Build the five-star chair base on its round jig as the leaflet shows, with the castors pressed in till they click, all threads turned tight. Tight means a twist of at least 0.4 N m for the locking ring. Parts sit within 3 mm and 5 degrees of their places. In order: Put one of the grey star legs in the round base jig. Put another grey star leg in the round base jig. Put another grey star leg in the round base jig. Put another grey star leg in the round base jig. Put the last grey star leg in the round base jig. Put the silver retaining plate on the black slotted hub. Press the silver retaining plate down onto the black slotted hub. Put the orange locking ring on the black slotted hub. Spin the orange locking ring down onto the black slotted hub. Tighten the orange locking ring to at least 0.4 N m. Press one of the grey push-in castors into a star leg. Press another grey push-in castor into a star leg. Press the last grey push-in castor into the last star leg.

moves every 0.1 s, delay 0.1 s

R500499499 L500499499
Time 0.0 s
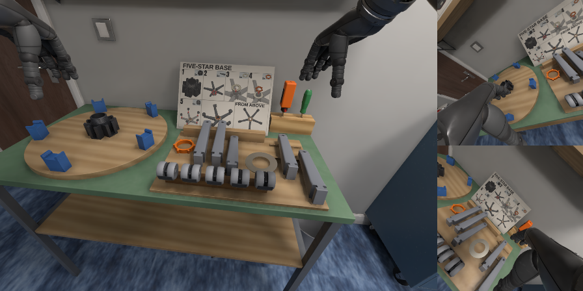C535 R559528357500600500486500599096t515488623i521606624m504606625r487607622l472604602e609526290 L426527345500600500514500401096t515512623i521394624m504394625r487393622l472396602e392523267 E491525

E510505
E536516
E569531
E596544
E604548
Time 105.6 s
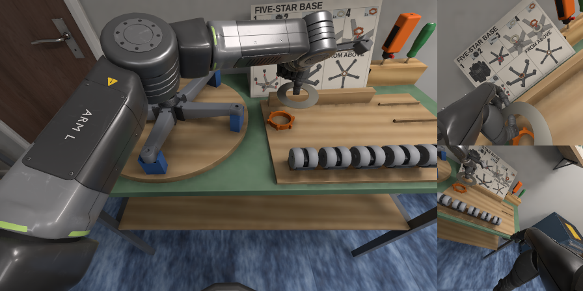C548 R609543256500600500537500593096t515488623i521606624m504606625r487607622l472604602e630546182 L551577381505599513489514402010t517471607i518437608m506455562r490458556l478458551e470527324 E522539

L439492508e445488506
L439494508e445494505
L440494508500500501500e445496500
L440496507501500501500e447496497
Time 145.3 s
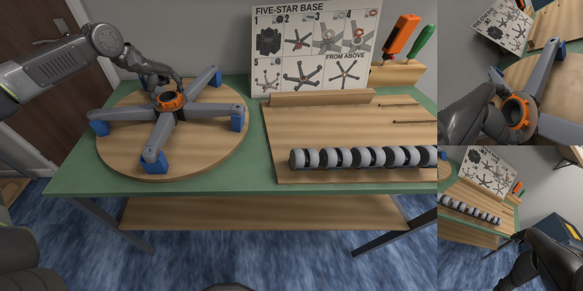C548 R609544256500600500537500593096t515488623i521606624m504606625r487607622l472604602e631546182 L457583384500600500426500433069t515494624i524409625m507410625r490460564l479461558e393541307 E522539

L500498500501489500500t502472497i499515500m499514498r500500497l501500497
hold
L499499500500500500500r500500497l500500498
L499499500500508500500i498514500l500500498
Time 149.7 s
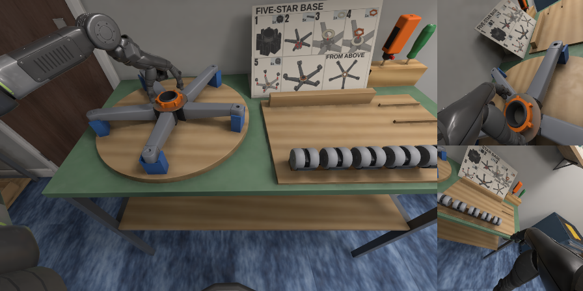C548 R609544256500600500537500593096t515488623i521606624m504606625r487607622l472604602e631546182 L457577384500600500430500428088t515505624i524402626m506402626r490460566l479461560e393538307 E522539

L500499499501479500500
L501499500501479500500
L500499500500480500500
L501498500500480500500
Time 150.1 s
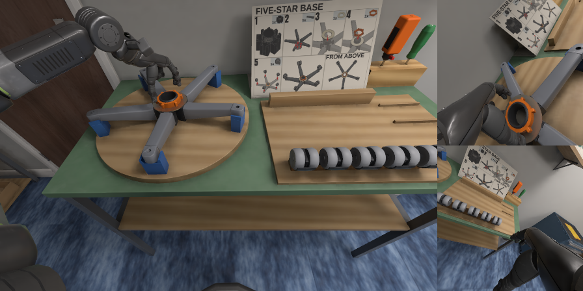C548 R609544256500600500537500593096t515488623i521606624m504606625r487607622l472604602e631546182 L458577384500600500452500412088t515505624i524402626m506402626r490460566l479461560e393537306 E522539

L501499500500480500500
L500499499500481500500
L500499499500481500500
L500499499500482500500e506491503
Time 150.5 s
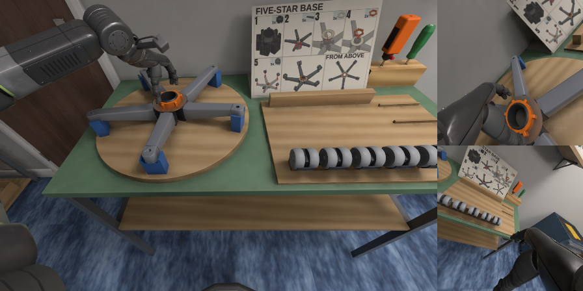C548 R609544256500600500537500593096t515488623i521606624m504606625r487607622l472604602e631546182 L458576384500600500476500403088t515505624i524402626m506402626r490460566l479461560e394536307 E522539

L501499499500482500500
L500499499500482500500
L500499500500483500500
L499501500500483500500
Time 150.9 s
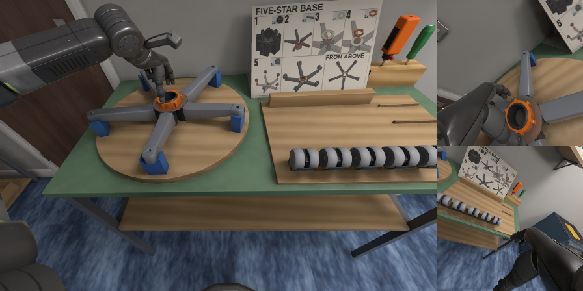C548 R609544256500600500537500593096t515488623i521606624m504606625r487607622l472604602e631546182 L458576384500600500500500400088t515505624i524402626m506402626r490460566l479461560e397533309 E522539

L500504500500484500500
L500510499500487500500
L500517499
L499517499
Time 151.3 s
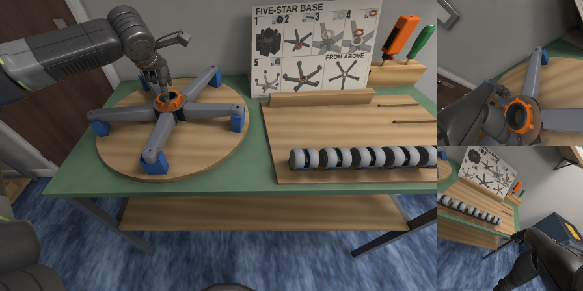C548 R609544256500600500537500593096t515488623i521606624m504606625r487607622l472604602e630546182 L458579384500600500519500402088t515505624i524402626m506402626r490460566l479461560e399533311 E522539

L499511499
hold
L500499499
hold
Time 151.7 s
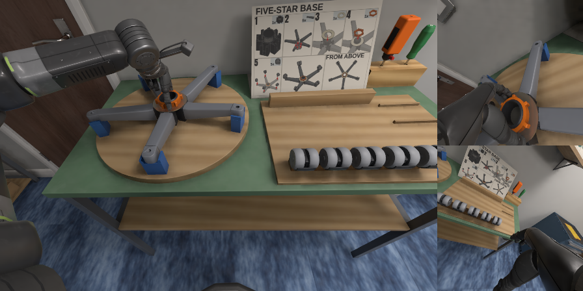C548 R609544256500600500537500593096t515488623i521606624m504606625r487607622l472604602e631546182 L458583384500600500520500402088t515505624i524402626m506402626r490460566l479461560e399534311 E522539

hold
hold
Lt500495500i500504500m500504500
hold
Lt500495500i500504500m500504500
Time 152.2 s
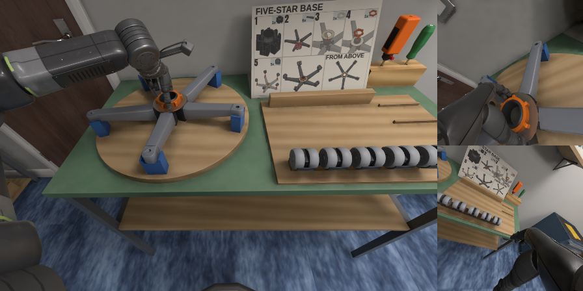C548 R609544256500600500537500593096t515488623i521606624m504606625r487607622l472604602e630546182 L458583384500600500520500402081t515501624i523405626m506405626r490460566l479461560e399534312 E522539

L500499499500501500500t500495500i500504500m500505500
Lt500495500i500504500
Lt500498500i500504500m500505500
L499499500t500501500i500504500m500505500
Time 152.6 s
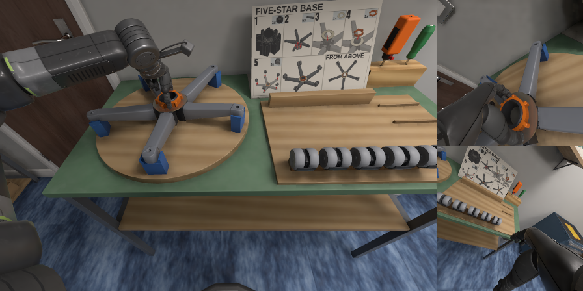C548 R609544256500600500537500593096t515488623i521606624m504606625r487607622l472604602e630546182 L458583384500600500519500402073t515498624i523410626m506410626r490460566l479461560e399534312 E522539

L499499500500502500500t500501500i500504500m500505500
L499499500500509500500i500504500m500499500
L499499499500517500500t500497501i500499500m500500499
L499499499500521500500t500482500i500506500m500507499r500499498l500500499
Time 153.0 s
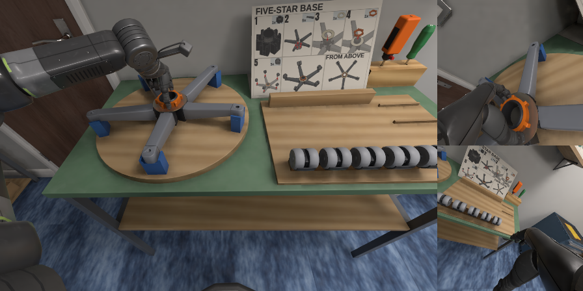C548 R609544256500600500537500593096t515488623i521606624m504606625r487607622l472604602e630546182 L458583384500600500509500400073t515499624i523412625m506411626r490460566l479461560e397535310 E522539

L500499499500523500500t501466497i500514499m500516497r500500497l501500497
L501499499501523500500t501457492i500522498m500520496r500500497e491504492
L502499499501523500500t500459493r500500497l501499497
L502498499500523500500t499458492i500523498m500520496r500500497l501499497
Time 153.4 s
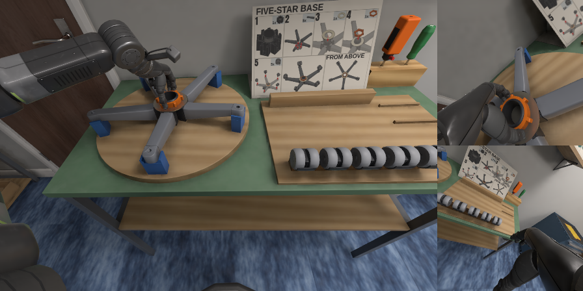C548 R610544256500600500537500593096t515488623i521606624m504606625r487607622l472604602e631546182 L458583384500600500480500402068t520495625i521412625m506413625r490460563l479461557e394537307 E522539

L502498499500523500500t496459492r500500497
L503498499500519499500t493459492i502523498r500500497l500500498
L501499499500499500500t489458491r500499497l500500498
Lt486458491l500500498
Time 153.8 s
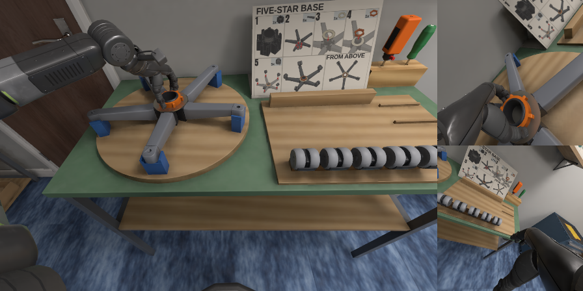C548 R610543256500600500537500593096t515488623i521606624m504606625r487607622l472604602e631546182 L457583385500600499464499407067t525495625i520412625m505415625r490460559l479460554e393539307 E522539

Lt485458491r500499498l500499498
hold
L500499499500502500500
Lt491463494i502519499m501515497r500499499l500499499
L500498499500498500500t495485499i501508500m501507499l500499500
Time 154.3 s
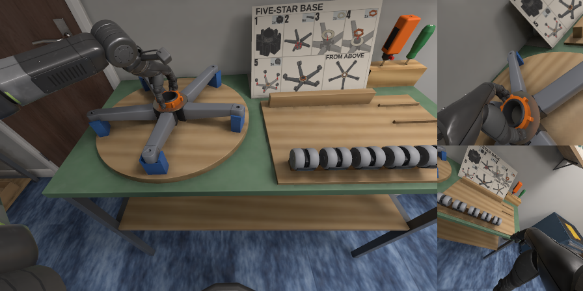C548 R609544256500600500537500593096t515488623i521606624m504606625r487607622l472604602e631546182 L457583385500600500470500404067t520496625i521412625m505415625r490459557l479459551e393538307 E522539

L500498499500494500500t500501500i500499500m500500501r500500501l500501500
L500499499500490500500t500501500m500499500r500501501l500501501
L500499499500488500500t501501500i499498500m499499500
L500499499500487500500t502501500i499498500m499498499
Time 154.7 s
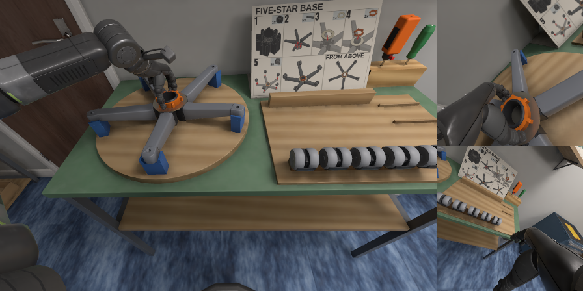C548 R609544256500600500537500593096t515488623i521606624m504606625r487607622l472604602e631546182 L457583385500600500480500402072t519499624i521411625m505413625r491459558l478460552e393538307 E522539

L500499499500488501500t501503500i500495500m500495500
L500499500500491501500t498506500i501494500m501492500r500500502l501501502
Lt496504500i502496500r499499504l501501505
Lt496501500i502498500r500501506
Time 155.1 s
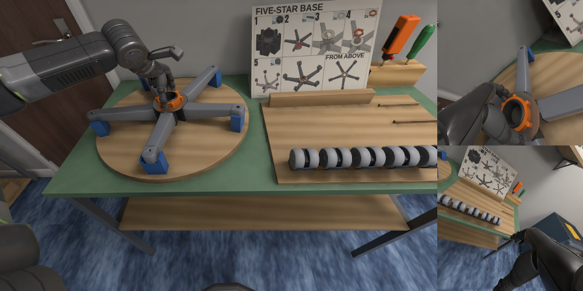C548 R609544256500600500537500593096t515488623i521606624m504606625r487607622l472604602e630546182 L457583385499600500494500400084t518504624i522405625m506405625r490459560l479461554e395537309 E522539

L499499499t497498500r500501504l500501503
Lr500501503l500500502
Li501500500r500500502l500500502
Lt499498500i501502500m501502500r500500502l500500502
Lt500495500i501506500m501505500
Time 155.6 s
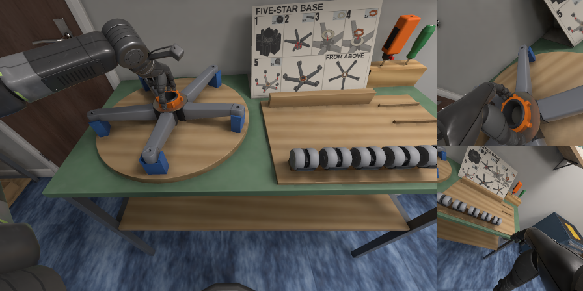C548 R609544256500600500537500593096t515488623i521606624m504606625r487607622l472604602e631546182 L457583385499600500494500400083t515502624i523404625m506404625r490460565l479461558e395537309 E522539

Lt500495500i500506500m500505500
Lt500495500i500506500m500505500
Lt500501500i500506500m500505500
Lt500501500i500506500m500505500
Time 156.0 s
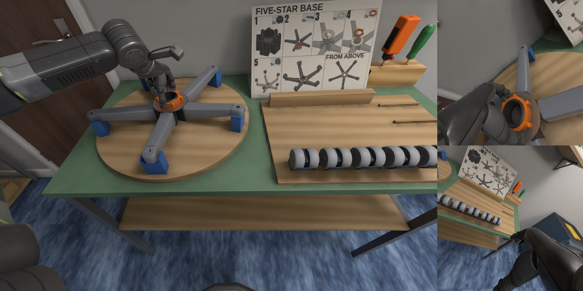C548 R609544256500600500537500593096t515488623i521606624m504606625r487607622l472604602e631546182 L457583385499600500494500400072t515499624i524412625m506411625r490460566l478461559e395537309 E522539

Li500501500m500505500
L500499499m500505500
Lt500496500i500502500m500501500
Lt500486500i499508500m500505499r500500499l501499499
Lt501476500i499513500m500510499r500500497l501500497
Lt501472499i499515500m500513498
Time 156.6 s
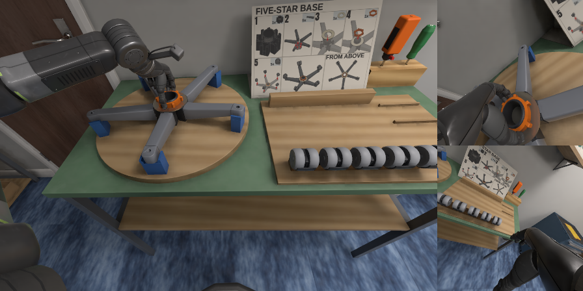C548 R609544256500600500537500593096t515488623i521606624m504606625r487607622l472604602e631546182 L457583385499600500494500400069t515498624i524413625m506414625r490460564l479461558e395537309 E522539

Li499515499r500500497l501500497
L500499499500495500500t502472498i499516499m500514498r500500497l501500498
L500499499500490500500l500499498
L500499499500490500500r500500497l500500498e506493503
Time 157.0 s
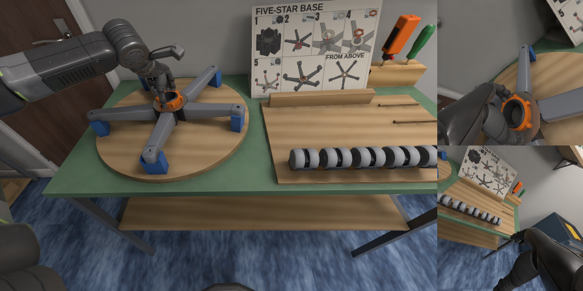C548 R609544256500600500537500593096t515488623i521606624m504606625r487607622l472604602e631546182 L457583385499600500500500400068t512497624i525414625m507414625r491460561l479461555e396537310 E522539

hold
L499499499500502500500t509472498m499515497r500499497l500499498
L499499499500509500500
L499499499500509500500
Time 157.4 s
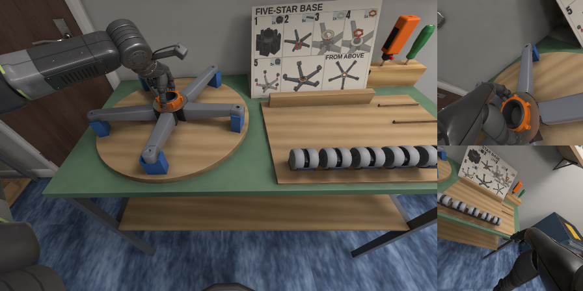C548 R609544256500600500537500593096t515488623i521606624m504606625r487607622l472604602e630546182 L457583385499600500499500400068t513497624i525414625m507415625r491459558l479460552e396536309 E522539

Lt507472498i497516498r499499499l500499499
hold
hold
L500499499500493500500t504472498i498516499m499514498r500499499l500499499
L500499499500487500500
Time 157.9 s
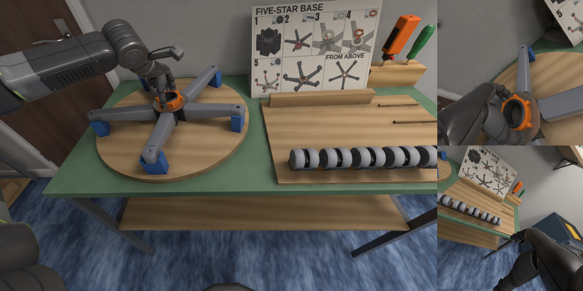C548 R609544256500600500537500593096t515488623i521606624m504606625r487607622l472604602e631546182 L457583385499600500494499400068t516497624i524414625m506415625r490459557l478459552e396536309 E522539

L500499499501488500500
L499499499500494500500
L499499499500504500500t512472498m499515497r500499499
L499499500500510500500
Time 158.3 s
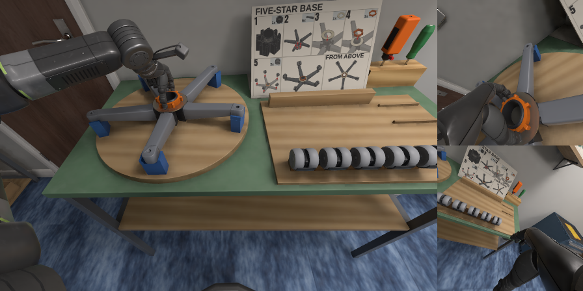C548 R609544256500600500537500593096t515488623i521606624m504606625r487607622l472604602e630546182 L457583384499600500504500400068t510497624i525414625m507414625r490458556l478458551e397536310 E522539

L499499499500509499500
L500499499500504499500
hold
hold
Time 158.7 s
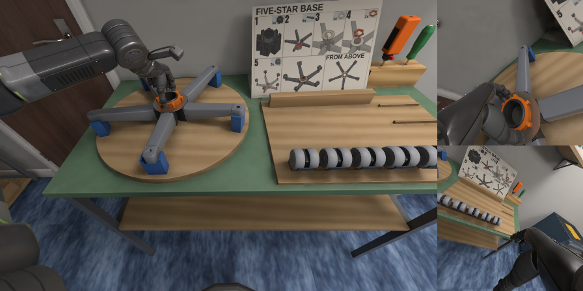C548 R610544256500600500537500593096t515488623i521606624m504606625r487607622l472604602e631546182 L457583385500600500494499400068t516497624i524414625m506415625r490457556l478458551e395537309 E522539

L500499499500492500500
L500499499500485500500t505472498
L501499499500486501500
L500499499501494500500
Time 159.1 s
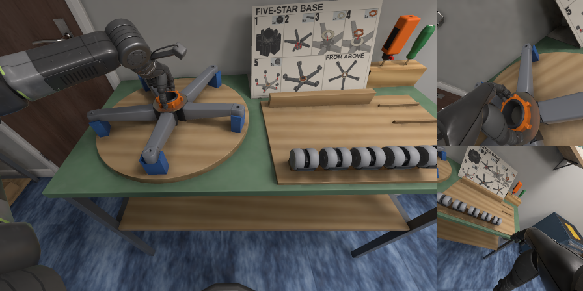C548 R609544256500600500537500593096t515488623i521606624m504606625r487607622l472604602e630546182 L457583385499600499506499400068t512497624i525414625m507415625r490457556l478458551e397536310 E522539

L499499500500505500500t511471498
L499499499500512500500
L499499499500510500500
hold
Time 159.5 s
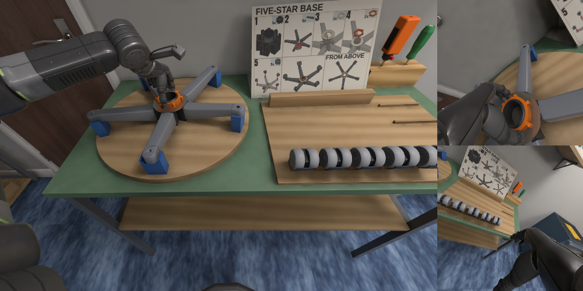C548 R609544256500600500537500593096t515488623i521606624m504606625r487607622l472604602e631546182 L457583385499600500496500400068t517498624i524414625m506416625r490457556l478458551e396537309 E522539

L501499499t503471498m500513498
hold
hold
L501499499500506500500t502471498
L501499499500510500500
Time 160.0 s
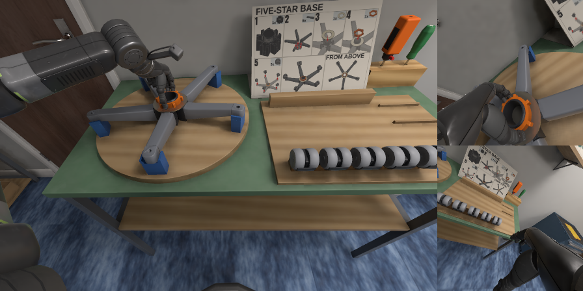C548 R609544256500600500537500593096t515488623i521606624m504606625r487607622l472604602e631546182 L457583385499600499492499400068t519498624i523414625m505416625r490457555l478458551e395537309 E522539

L501499499500509500500t500471498e497499496
hold
L502499499501496500500t494471498m501511498
L502499499501491500500
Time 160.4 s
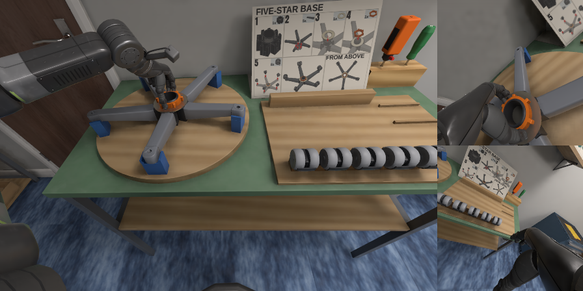C548 R610544256500600500537500593096t515488623i521606624m504606625r487607622l472604602e631546182 L457583385499600500487499401067t521498625i522414625m505417625r490457555l478458551e395537308 E522539

L501499499500492500500t493471498
hold
hold
L500499499
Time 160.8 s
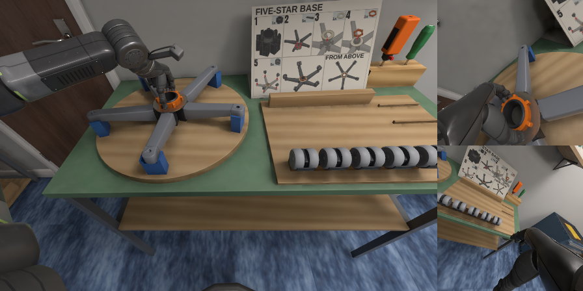C548 R610544256500600500537500593096t515488623i521606624m504606625r487607622l472604602e631546182 L457583385499600499495499400068t516497624i523414625m505416625r490457555l478458551e396537309 E522539

hold
L500499499501504500500
L500499499500510500500
L500499499500512500500
Lt495472498i501516499m502512498
L501499499501500500500t492472498
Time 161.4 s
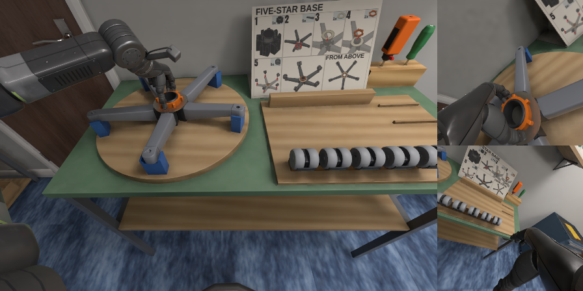C548 R610544256500600500537500593096t515488623i521606624m504606625r487607622l472604602e631546182 L457583385499600499485499401067t520497625i522414625m504416625r490457555l478458551e394537308 E522539

L501499499500493500500t490471497
L501499499500491500500
hold
L500499499501499500500
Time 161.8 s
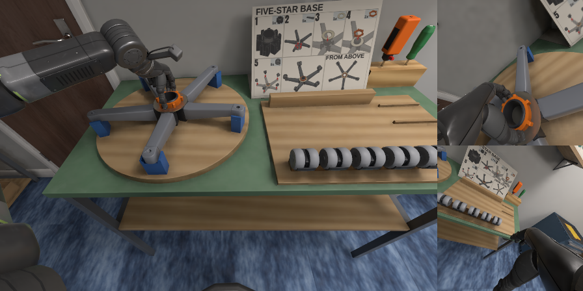C548 R610544256500600500537500593096t515488623i521606624m504606625r487607622l472604602e631546182 L457583385499600499495499400068t515497624i524414625m506416625r490457556l478458551e396537309 E522539

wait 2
Lt496479499i499511499m500510498
Lt498493500i500504500m500503499
Lt500501500i500499500m500499500
Lt500501500i500499500m500499500
Lt500501500i500498500m500498500
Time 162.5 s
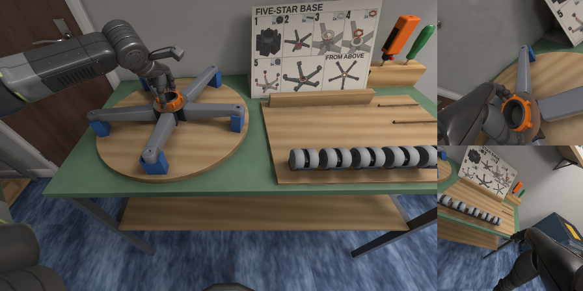C548 R610544256500600500537500593096t515488623i521606624m504606625r487607622l472604602e631546182 L457583385499600500495500400072t515500624i524412625m506414625r490457555l478458551e395537309 E522539

Lt499502500i500498500m500498500
Lt500505500i500493500m500493500r500501501l500501501
Lt500507500i500490500m500489500r500501502
Lt500504500r500501505l501502505
Lt500500501r500501504l500501503
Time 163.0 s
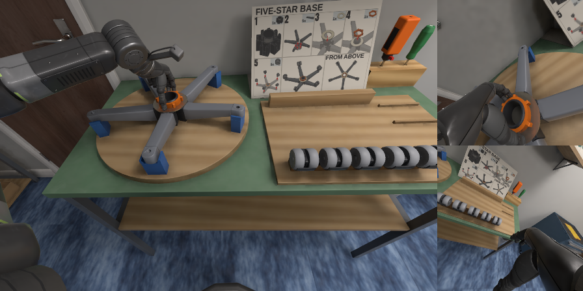C548 R609544256500600500537500593096t515488623i521606624m504606625r487607622l472604602e631546182 L457583385499600500494500400087t515506624i524404625m506405625r490458557l478459552e395537309 E522539

Lt500498500r500501507l501502506
hold
Lr500501505l501501504
Lr500500502
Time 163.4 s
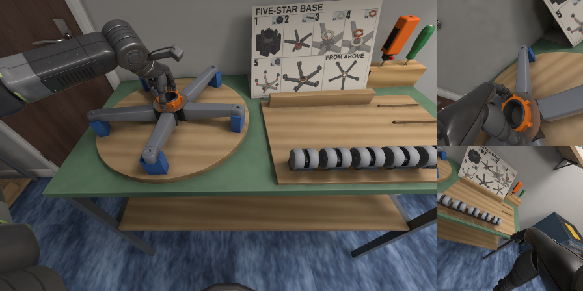C548 R609544256500600500537500593096t515488623i521606624m504606625r487607622l472604602e630546182 L457583385499600500494500400088t515504624i524402625m506402625r490459564l479461558e395537309 E522539

L500498500
L500492499
L500484499
L500480499
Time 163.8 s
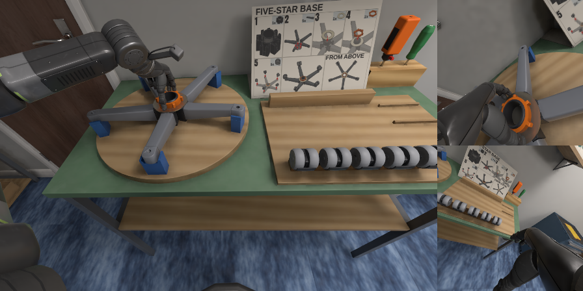C548 R610544256500600500537500593096t515488623i521606624m504606625r487607622l472604602e631546182 L457582385499600500494500400088t515505624i524402625m506402625r490460566l479461559e395536309 E522539

L500482500
L500489500e502494500
Le501494499
L499498499
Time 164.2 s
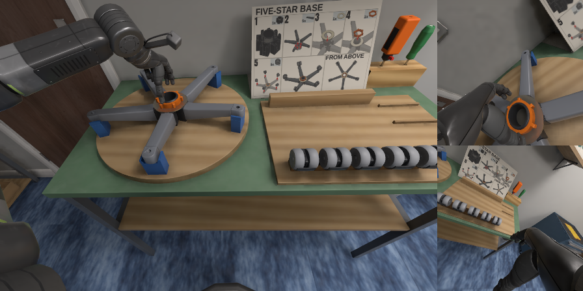C548 R609544256500600500537500593096t515488623i521606624m504606625r487607622l472604602e631546182 L457576385499600500494500400088t515505624i524402625m506402625r490460566l479461559e396534309 E522539

hold
hold
hold
Lt500502500i499498500m500498500r499500503l500500501
Lt500505500i498495500m499496500r499499525l502504512
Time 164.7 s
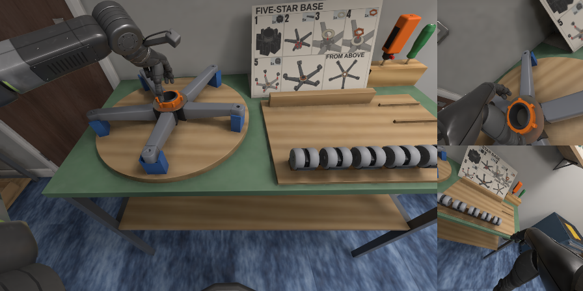C548 R609543256500600500537500593096t515488623i521606624m504606625r487607622l472604602e631546182 L457576384499600500494500400088t515505624i524401625m506402625r490460566l479461559e396534308 E522539

Lt500506499i497495499m498493500r497474551l499491538
Lt500505499i498496499m498494500r495447551l494460547
Lt500503499m499496500r498437529l491433528
Lr501464508l492445506
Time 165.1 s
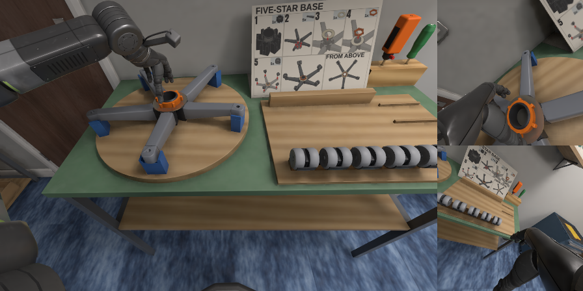C548 R609543256500600500537500593096t515488623i521606624m504606625r487607622l472604602e631546182 L457576384499600500494500400096t515511623i521395624m504395625r486425622l476440606e396534308 E522539

Li500499500r502483498l499473495
Lr501492498l501492496
Ll501496498
hold
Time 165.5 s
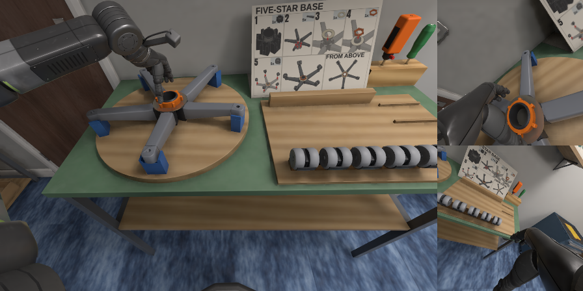C548 R609543256500600500537500593096t515488623i521606624m504606625r487607622l472604602e631546182 L457576384499600500494500400096t515512623i521394624m504394625r488397622l472399604e396534308 E522539

hold
L510497493t500489502i500505502m500505500r500506500l500504502
L522496486t500485502i500511502m500511500r500512500l500508504
L537495478t500491501i500511501m500512500r500512500l500508504
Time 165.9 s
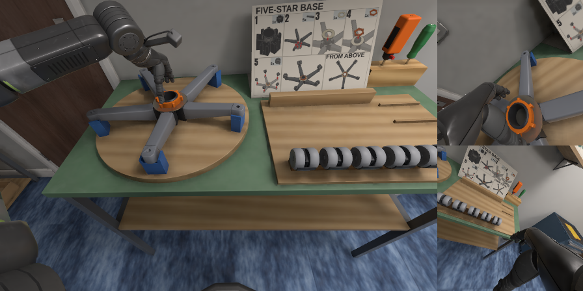C548 R609543256500600500537500593096t515488623i521606624m504606625r487607622l472604602e631546182 L461575382499600500494500400089t515503625i521399626m504399625r488400622l472399604e397533309 E522539

L546497473t500496500i500510500m500510500r500505500
L552499469t500497500i500502499m500505500r500505500l501505503e525487515
L553499468501499500500t500497500i500503500m500503500e528484515
L553499468t500493500e532485516
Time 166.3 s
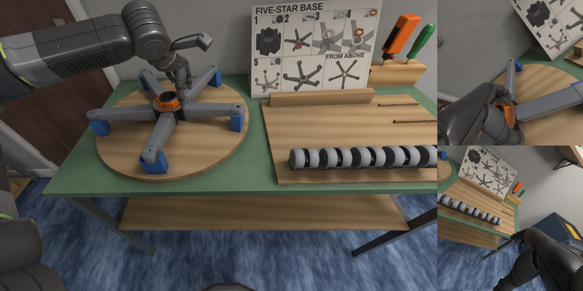C548 R609544256500600500537500593096t515488623i521606624m504606625r487607622l472604602e630546182 L479575372499600501495501400074t515498625i521408625m504409625r488408622l472407608e405529314 E522539

L553498467t500499500e536485516
L552499468t500494500i500503500m500502500e539485515
L552498469500500499500t500502500i500501500m500501500e541484513
L552499468501500499500
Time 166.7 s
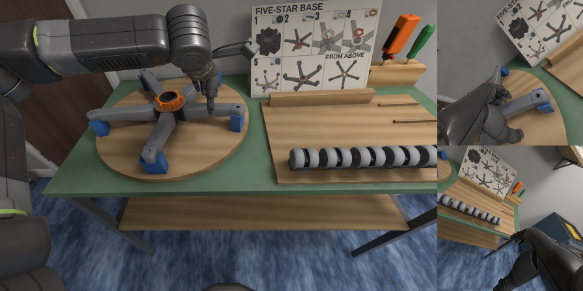C548 R609544256500600500537500593096t515488623i521606624m504606625r487607622l472604602e630546182 L499575359499600501495501400068t515493625i521411626m504410625r488409622l473409609e420523320 E522539

L552499467i500499500m500499500
L552499468
L552499468e554488505
L551499469e555488501
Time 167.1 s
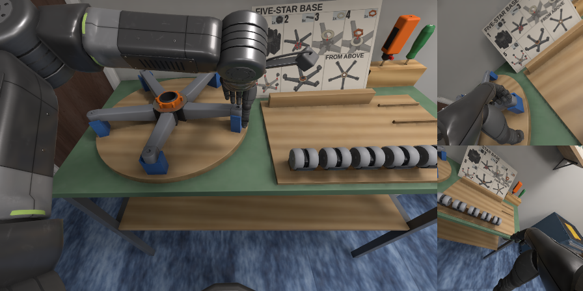C548 R609544256500600500537500593096t515488623i521606624m504606625r487607622l472604602e630546182 L520575347500600502495502400071t515496625i521410626m504410625r488409622l473409609e439519324 E522539

L551499468501500500500e556490498
L551499469e557495496
L551499468501500499500e557496492
L551498469e556496488
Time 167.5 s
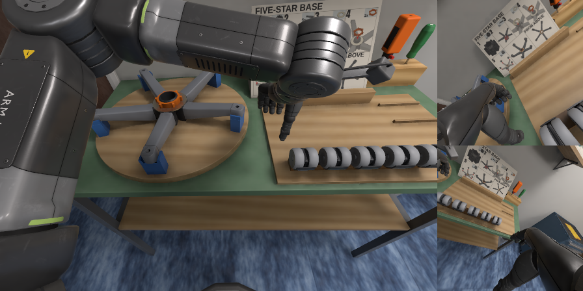C548 R609544256500600500537500593096t515488623i521606624m504606625r487607622l472604602e630546182 L540575335499600503496503400071t515496625i521410626m504410625r488409622l473409609e461516322 E522539

L550499468
L550499469
L548500470501500500500
L536506478e539518490
